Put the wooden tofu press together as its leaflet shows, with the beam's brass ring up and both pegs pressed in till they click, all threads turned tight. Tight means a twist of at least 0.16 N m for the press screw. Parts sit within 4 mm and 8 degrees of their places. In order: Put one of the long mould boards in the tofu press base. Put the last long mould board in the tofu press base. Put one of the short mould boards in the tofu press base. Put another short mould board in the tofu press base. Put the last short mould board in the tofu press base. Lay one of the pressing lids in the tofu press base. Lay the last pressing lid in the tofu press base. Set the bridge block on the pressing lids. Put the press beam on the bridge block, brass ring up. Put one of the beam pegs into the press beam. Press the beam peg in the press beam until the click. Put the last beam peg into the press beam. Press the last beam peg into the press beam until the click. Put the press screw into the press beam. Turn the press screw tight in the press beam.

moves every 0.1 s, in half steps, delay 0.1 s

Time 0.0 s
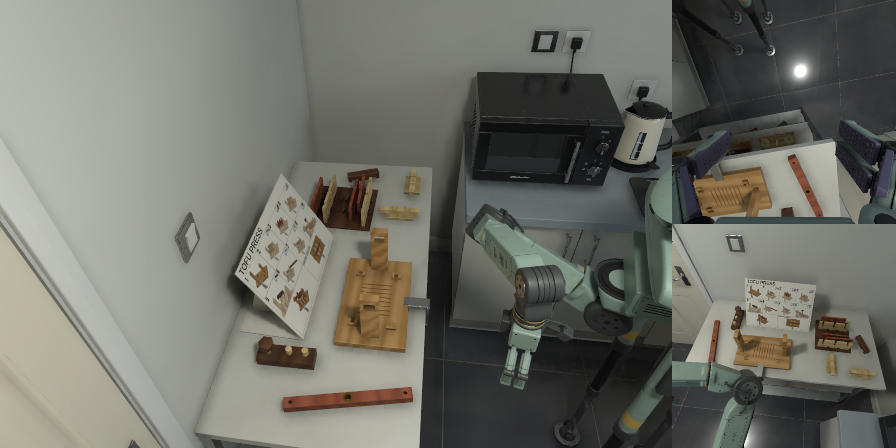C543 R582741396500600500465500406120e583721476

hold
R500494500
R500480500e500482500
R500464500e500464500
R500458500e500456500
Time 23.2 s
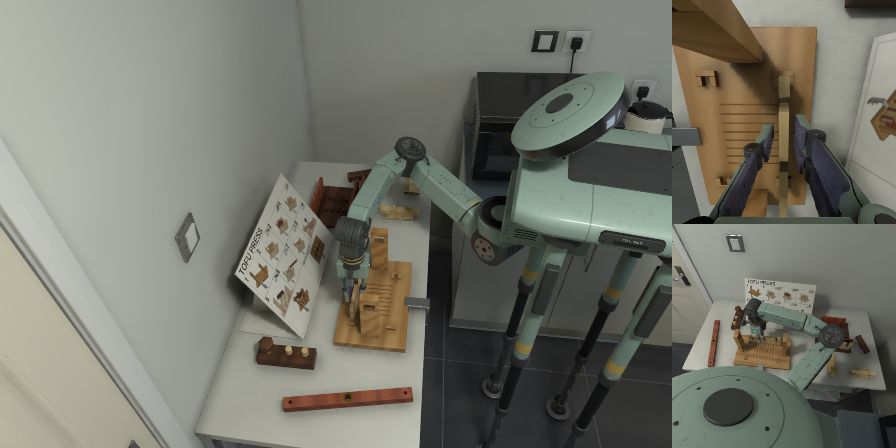C543 R496781478500600499401500516025e540723558

R499448538
R497458570
R498466594
R498476604
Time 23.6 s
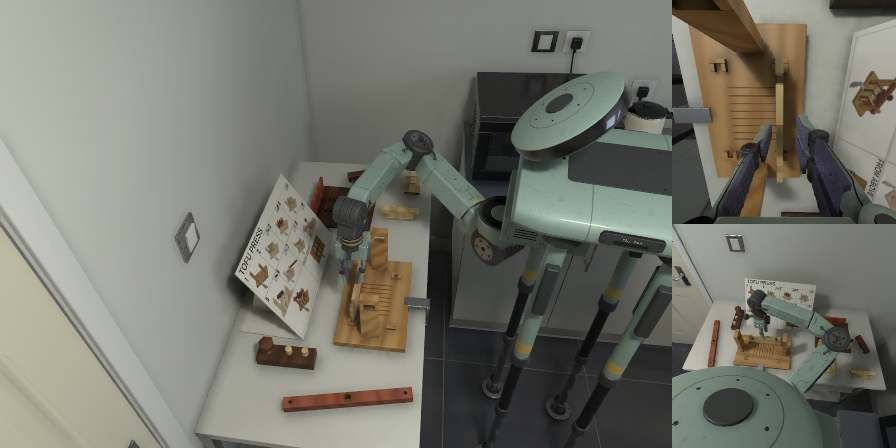C543 R495770487499600499401500516030e546720562

R499480608
R500484607
R502486606502502499500
R507488610
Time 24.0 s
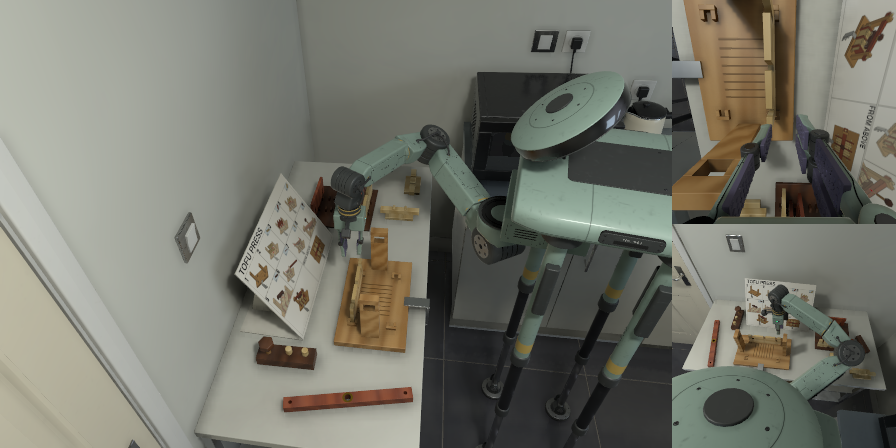C543 R495765509499600499401500516030e560723571

R513490608
R519496606e572486516
R523504605503502500500e577480513
R526510605e566504515
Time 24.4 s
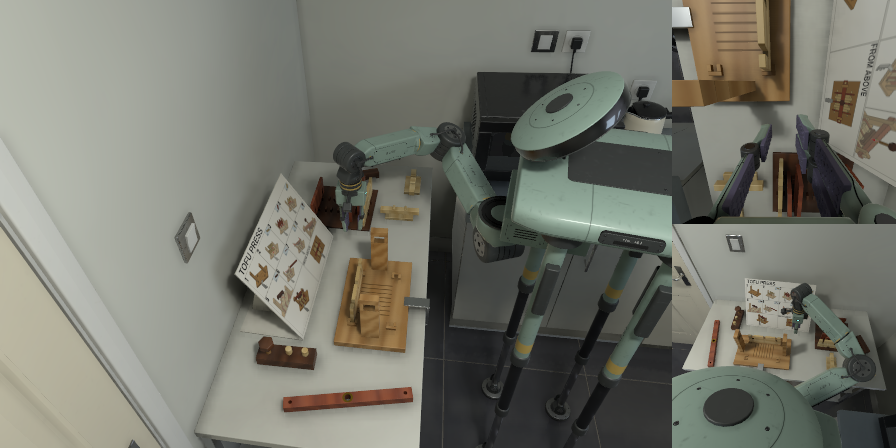C543 R497763533500600499402500517030e574724577

R524514602
R522516596502502499500
R519516583e546490501
R516518568e540482497
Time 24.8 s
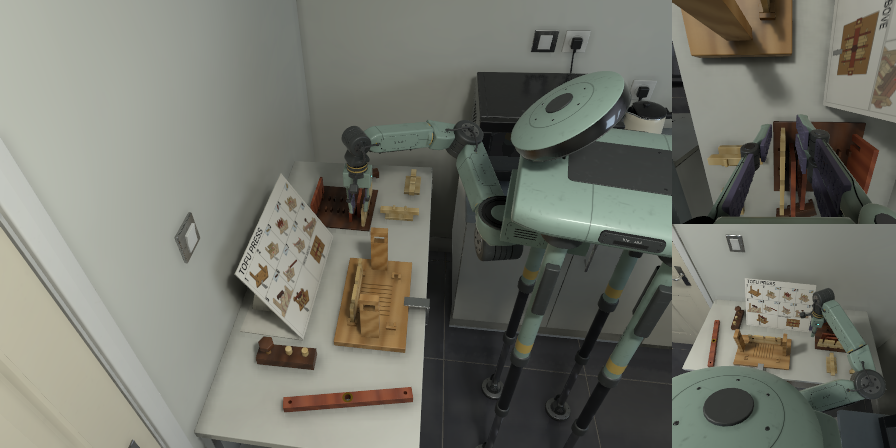C543 R502766555500600499402500519030e587727580

R513518550e524494499
R507516530e514506502
R502512513
R500504503
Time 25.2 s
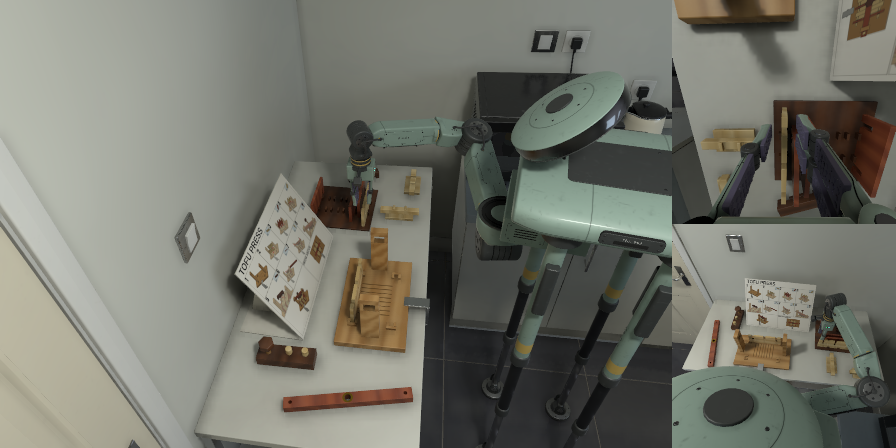C543 R505770567500600500402500519030e593725580

hold
hold
R501520504500500500489
R500540507
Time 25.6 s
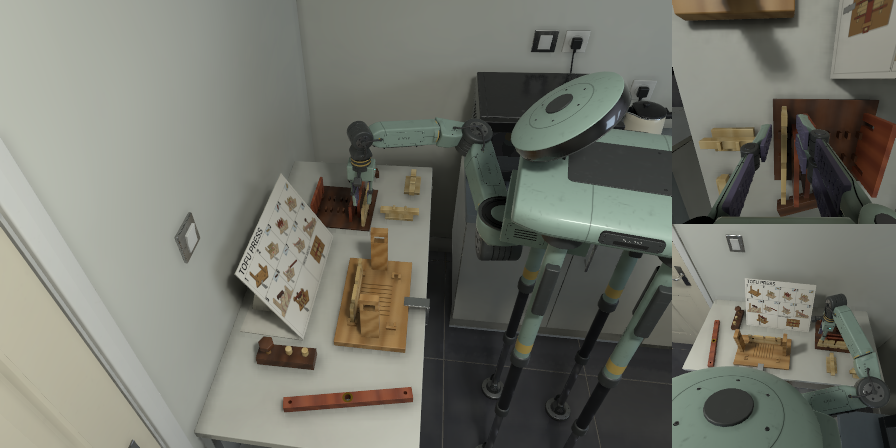C543 R505770567500600500402500519030e593725580

R502538506
R501522502
R500514500
R500516500
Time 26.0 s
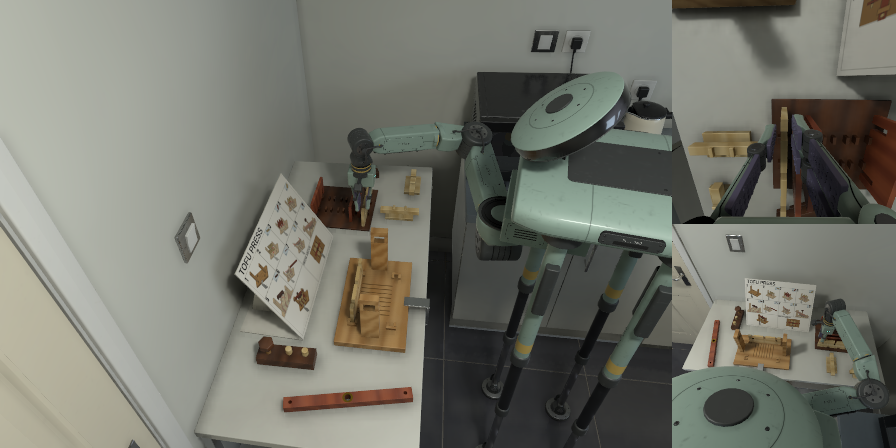C543 R505777568500600500402500519019e594729581

R500518500
R500518500
R500528500
R500538500
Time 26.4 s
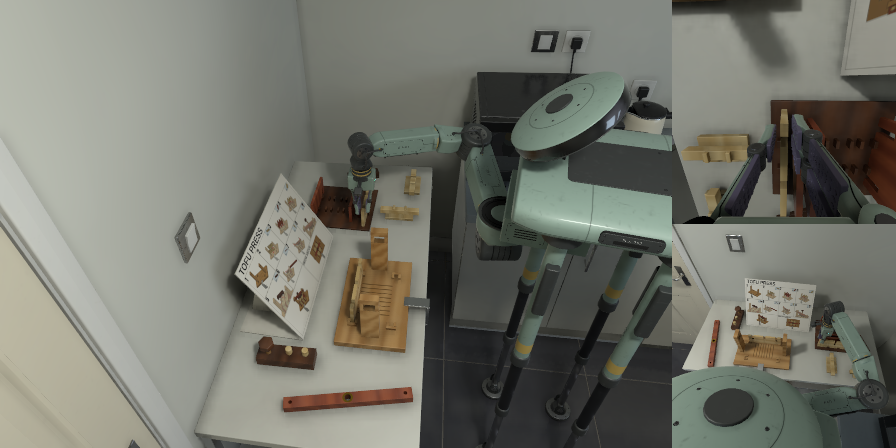C543 R505783568500600500402500519019e594732582

R500526500
R500510500
R500500500
R500500500501500502481
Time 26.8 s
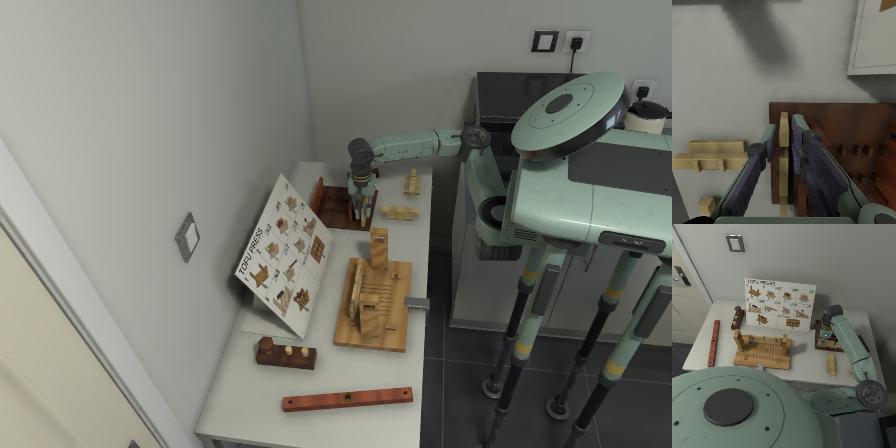C543 R505786568500600500402500519019e594733582

hold
hold
hold
hold
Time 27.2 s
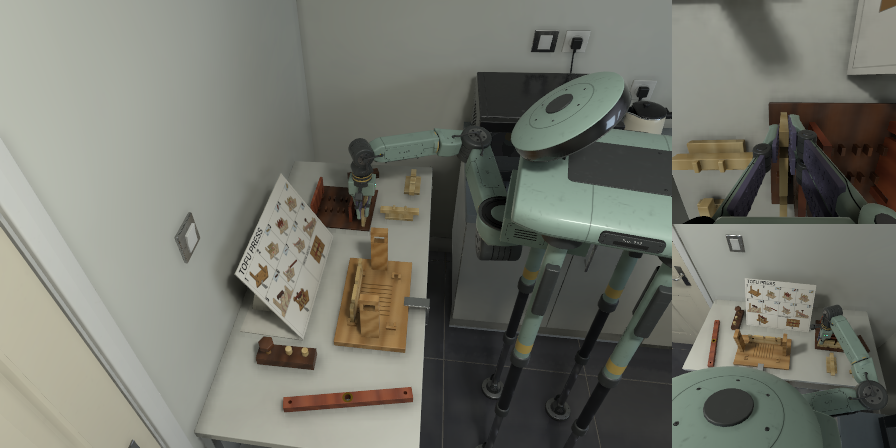C543 R505786568500600501402499519010e594733582

hold
hold
hold
hold
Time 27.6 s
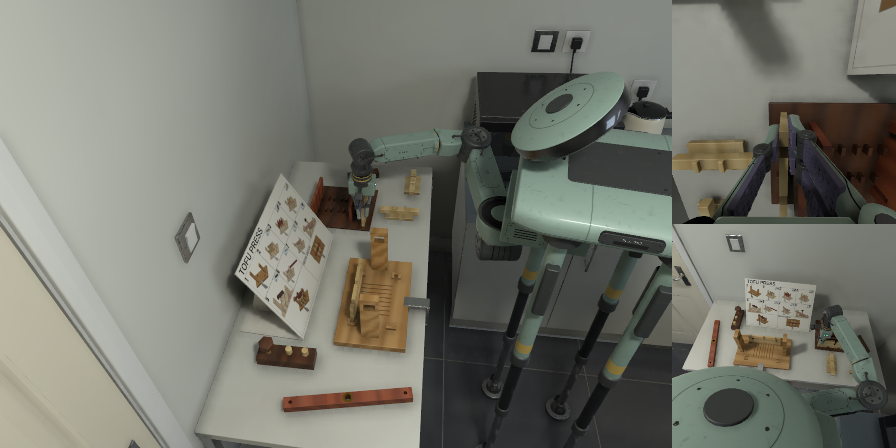C543 R505786568500600501402499519009e594733582

hold
R502478499
R505454494
R520446470
R537448442499500498500
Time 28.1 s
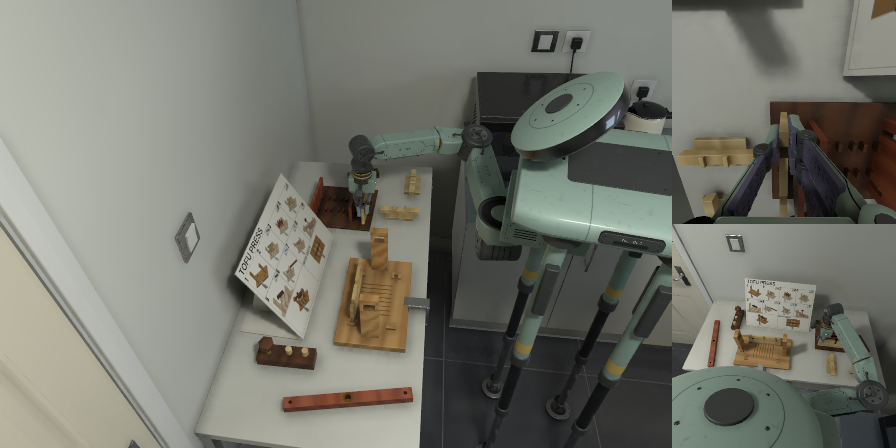C543 R506781568499600500402499519009e595731581

R549454426
R555458419497500500500
R557462415
R558464414
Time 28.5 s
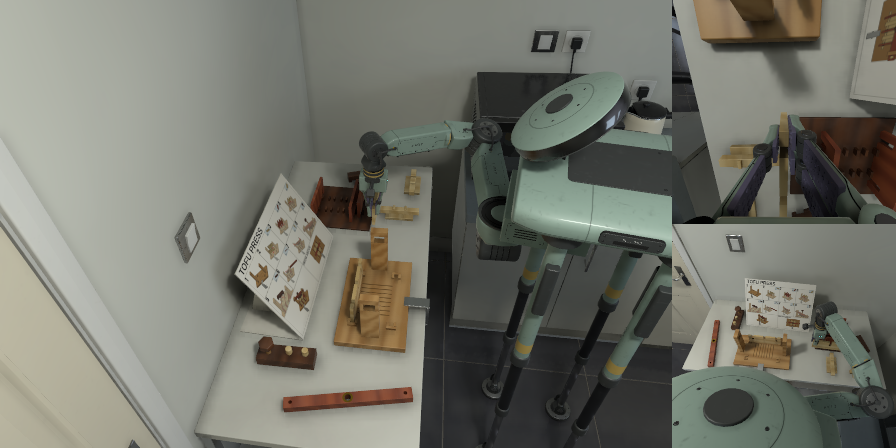C543 R515771553499600500402499519009e601725580

R557468415499498498500
R558470414
R554478412496498498500
R545486404
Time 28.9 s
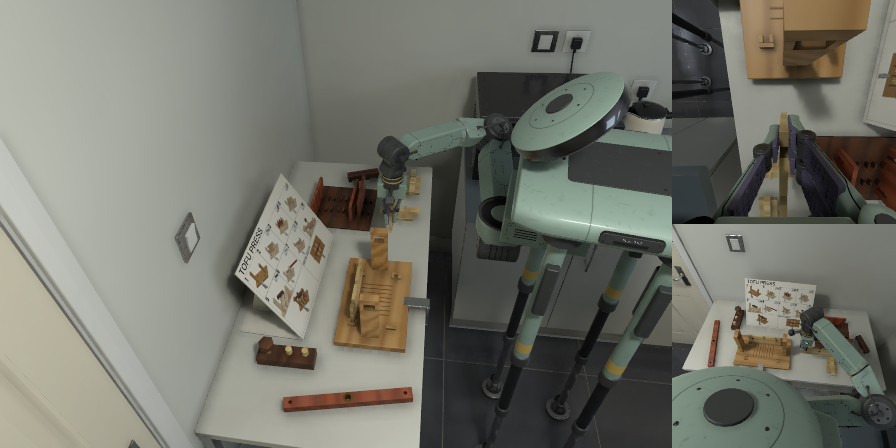C543 R528764535499600500402499518009e607720577

R525496399
R504504392e424480499
R489508391e387498502
R479510391497498500500e372502496
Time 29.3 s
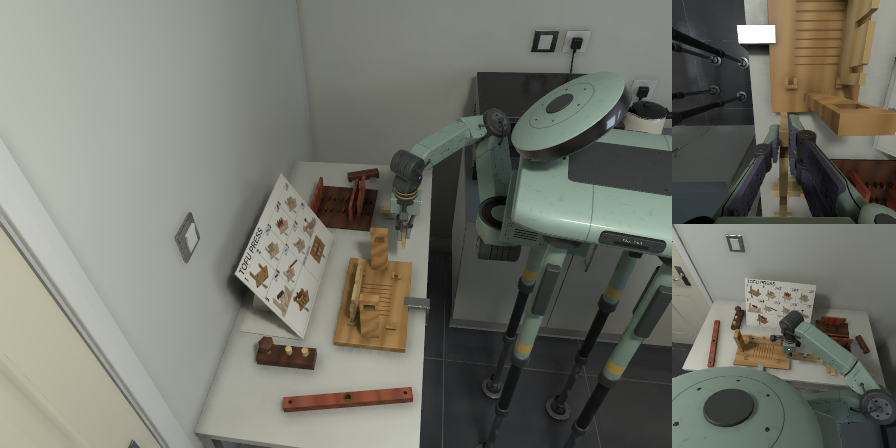C543 R534762514499600499402500518009e600714576

R474510392e364502484
R473510393e358506474
R471512394e360508460
R471514397497498502500e367516449
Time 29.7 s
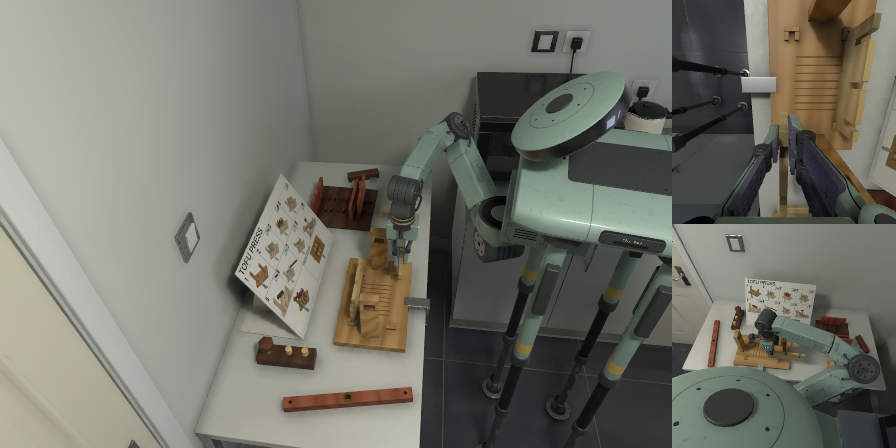C543 R530764491500600498401500517009e570714572

R470516400e383510440
R472518406e391520437
R477522422498500501500e414518442
R481526442e444508455
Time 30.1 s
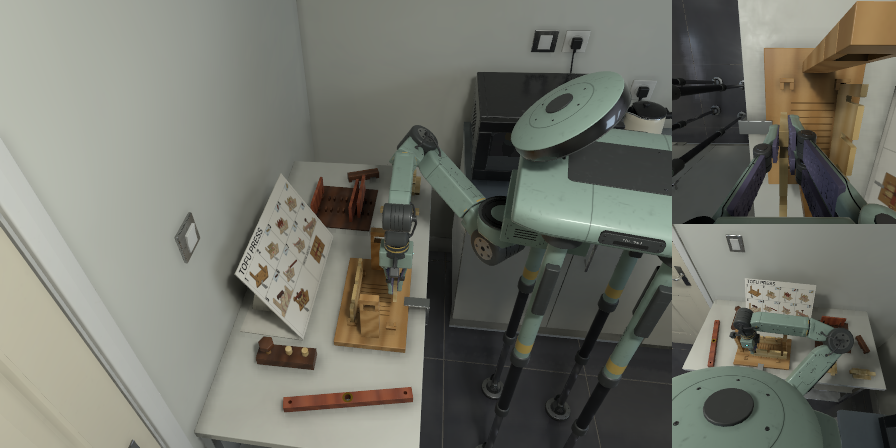C543 R524768469499600497401500516009e544717559

R488522464
R494520479
R498514491
R499506498
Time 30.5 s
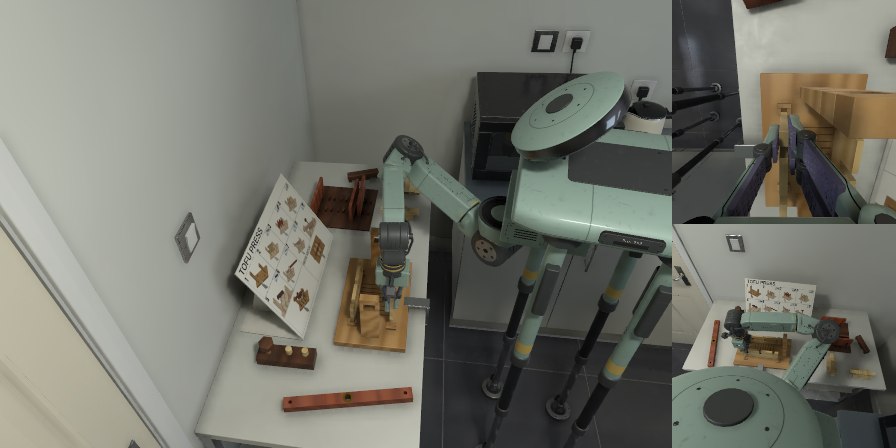C543 R521773460499600497401500516009e536718551

hold
hold
R499512498
R500524497
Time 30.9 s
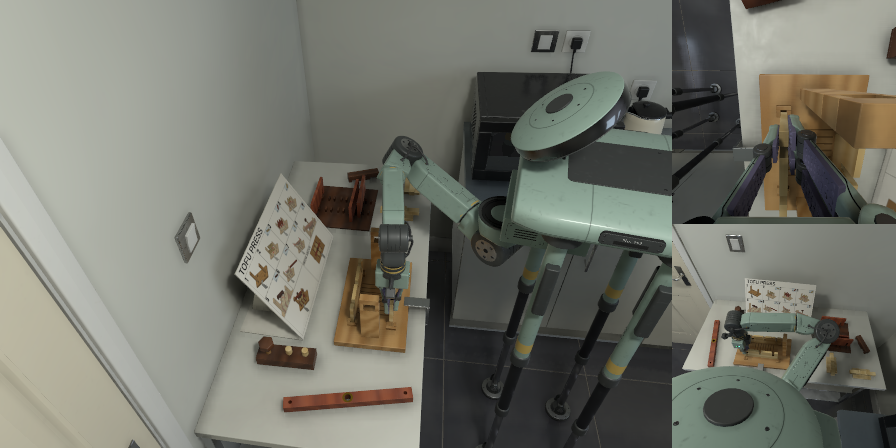C543 R521774460499600496401499516009e535718551

R500522497
R500514500
R500510500
R500506500
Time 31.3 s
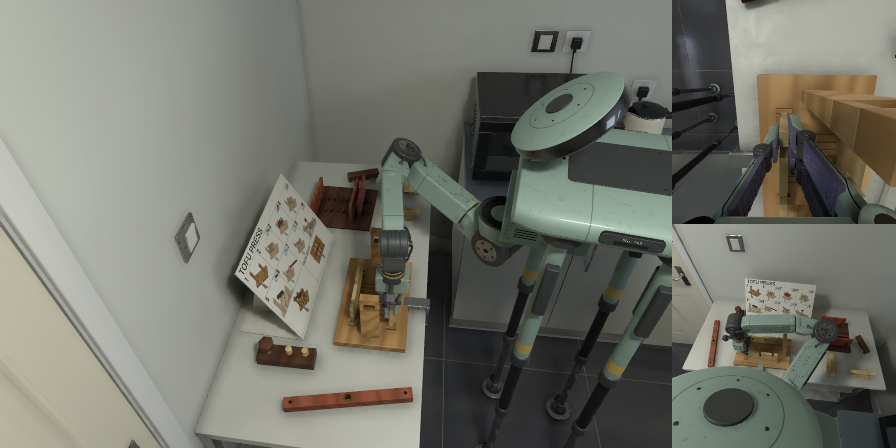C543 R521778459499600496401500516009e534720551

hold
R500500500
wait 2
R500502503
R499504506
R499504506502500499500
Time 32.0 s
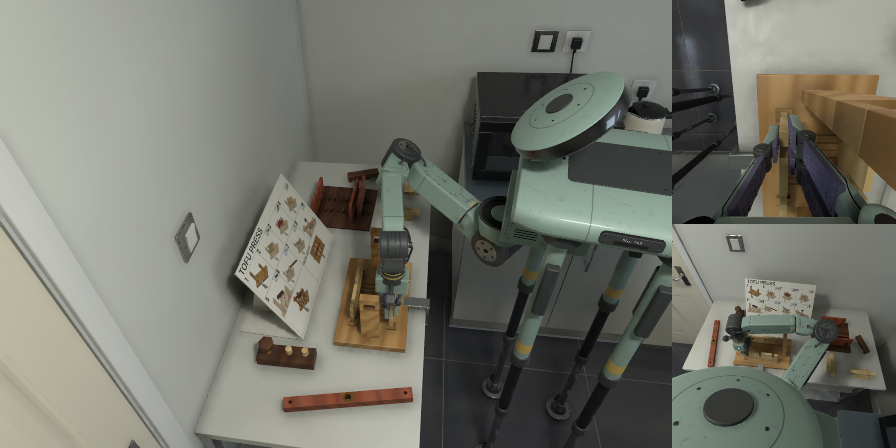C543 R521779460499600496401499516009e534720551

R501504504
R501506502504500499500
R501510502
R500514500506500498500
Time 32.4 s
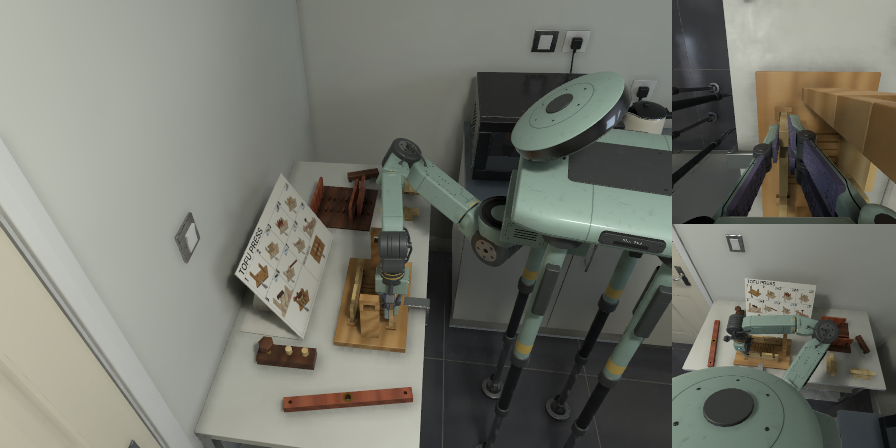C543 R521780460499600497401500516009e534720551

R500516500
R500518500
hold
hold
R498514504
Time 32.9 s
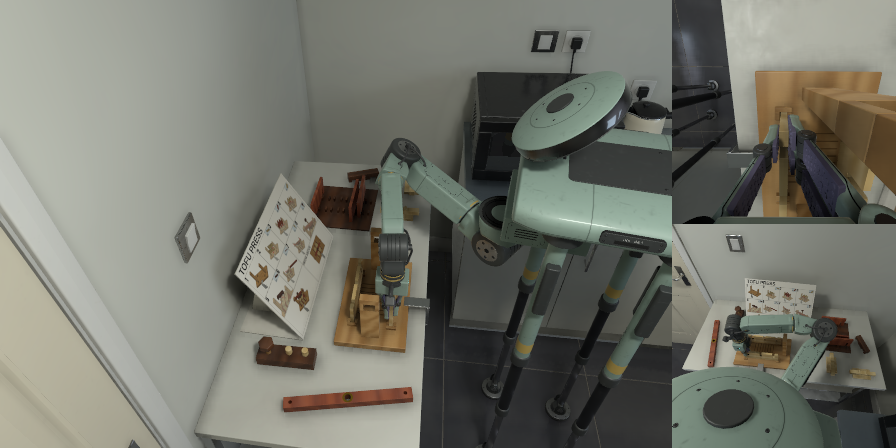C543 R521780460499600499401499516009e534719550

R498512504499500498500
R496510505
hold
R495510504
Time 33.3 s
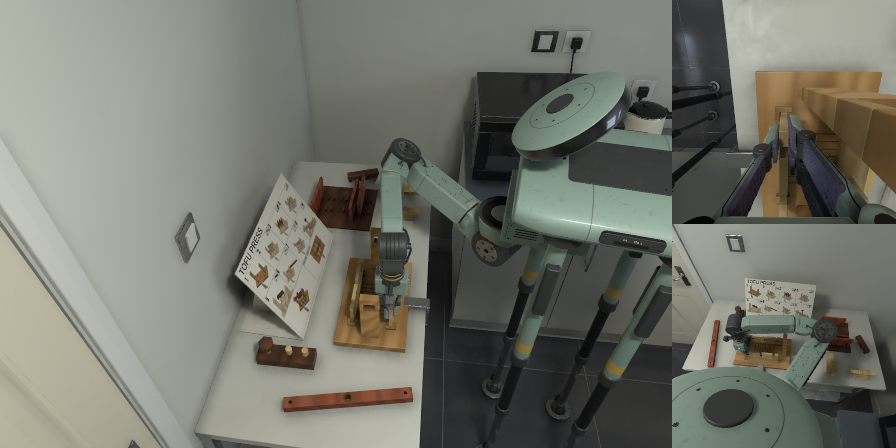C543 R521780460500600498401500516009e534720551

hold
R498510504
R500512503
R501514502
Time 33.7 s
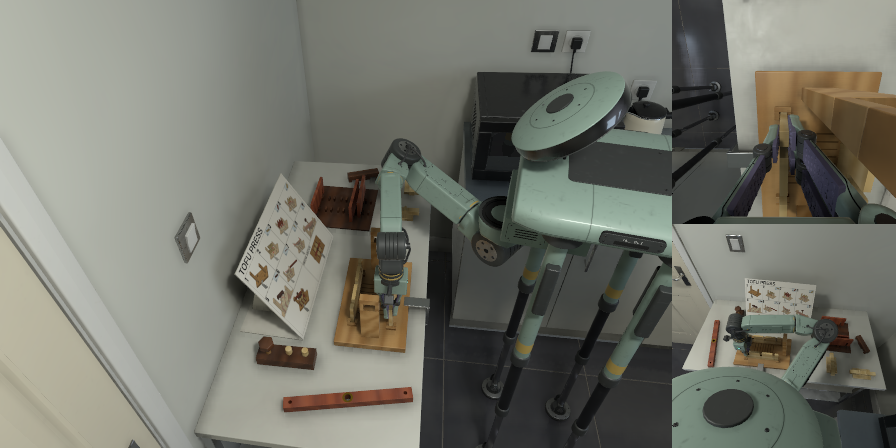C543 R520780460500600498401501516009e534720551

R502516499504500499500
R502518499504500499500
hold
hold
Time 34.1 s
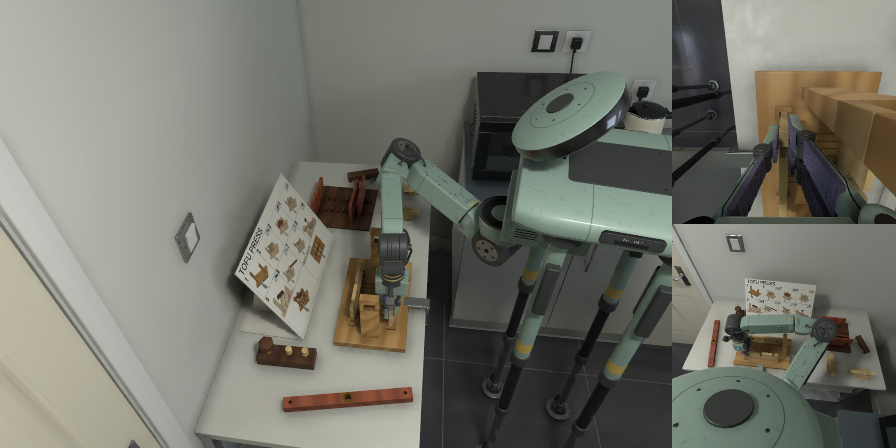C543 R521780460499600500401499516009e534719550

R502514503
R504512505499500498500
R505510504
hold
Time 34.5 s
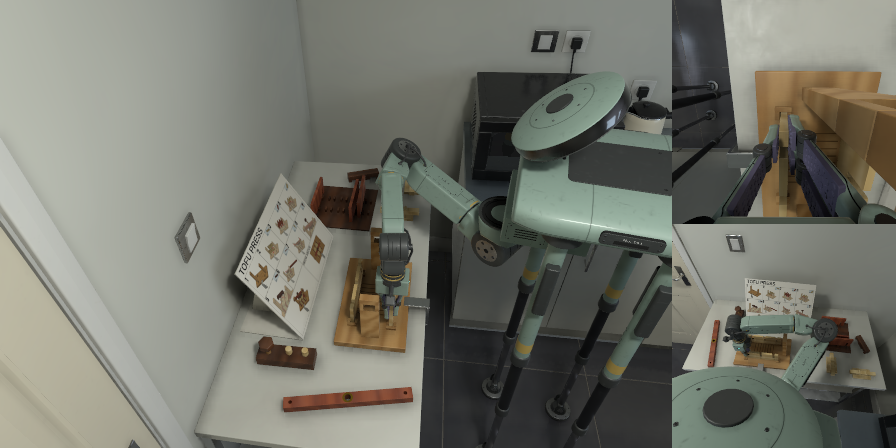C543 R521780460499600498401499516009e534720551

R506510501
hold
R504510502
R501510502
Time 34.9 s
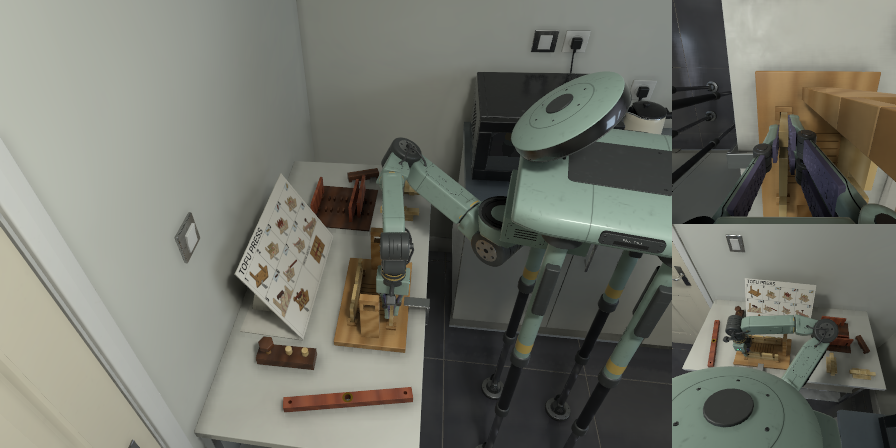C543 R521780460498600498401498516009e534720551

R500514500
R498516501505500496500
hold
R498518501
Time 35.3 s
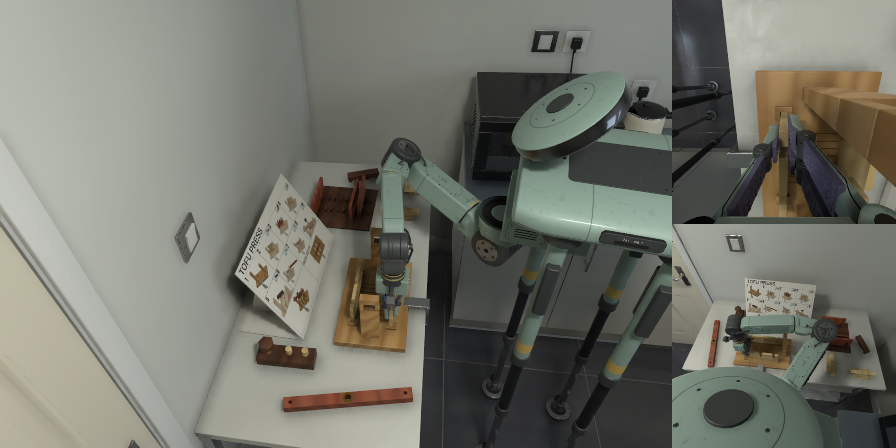C543 R521780460499600499401499516009e534719550

hold
hold
R498514504500500500500
R498510507
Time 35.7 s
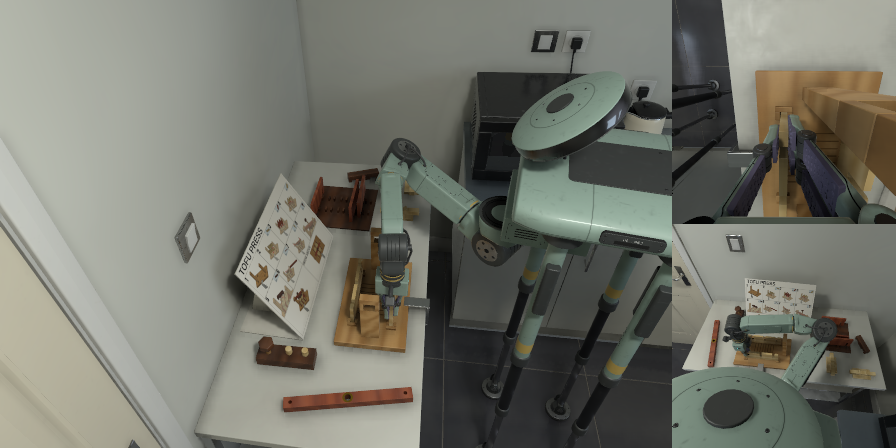C543 R521780460500600500401500516009e533719550

R495510506
R494510505
R494510505
hold
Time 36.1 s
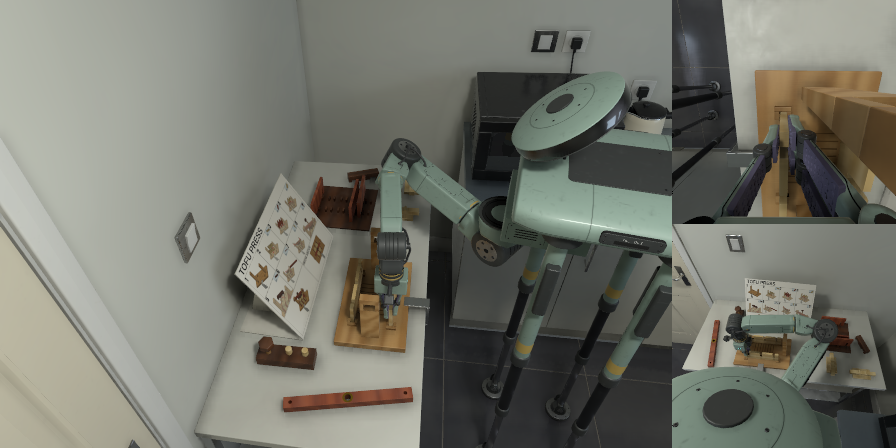C543 R520780460500600498401500516009e534720551

R498510504
R501510502
R503514500
R503516498
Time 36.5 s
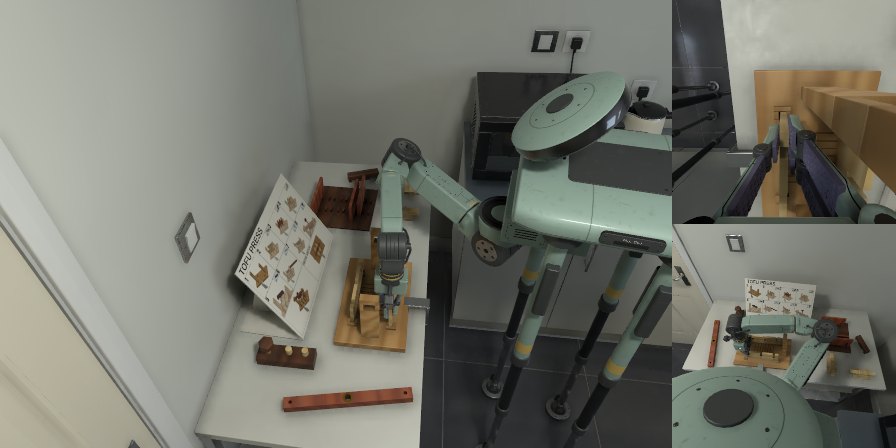C543 R520780461499600499401499516009e534720551

R502516499503500498500
R502516499
hold
hold
